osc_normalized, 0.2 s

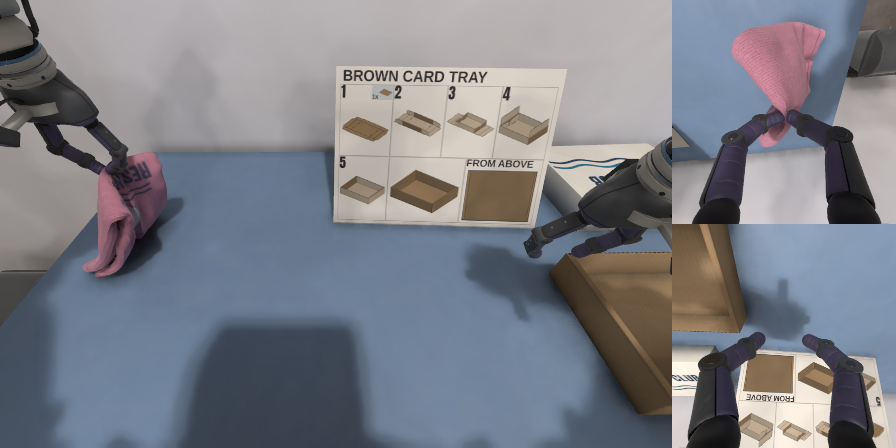R 369 -300 941, 26 1 -97, -2 100 0, 43, tips 0 -30 146, 0 30 147. L 495 356 984, 19 6 -98, 2 100 7, 0, tips 0 10 144, 0 -6 143. Base. Head 0 45. Camera 117 0 1243, 70 0 -71, 0 -100 0

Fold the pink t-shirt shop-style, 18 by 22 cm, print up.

[0.000, 0.000, 0.000, 0.000, 0.000, 0.000, 0.31, 0.000, 0.000, 0.000, 0.000, 0.000, 0.000, 0.003, 0.021, 0.027, -0.013, 0.002, 0.013, 1.00, 0.000, 0.000, 0.000, 0.000, 0.000, 0.000, 0.000, 0.000, 0.000, 0.000, 0.000]
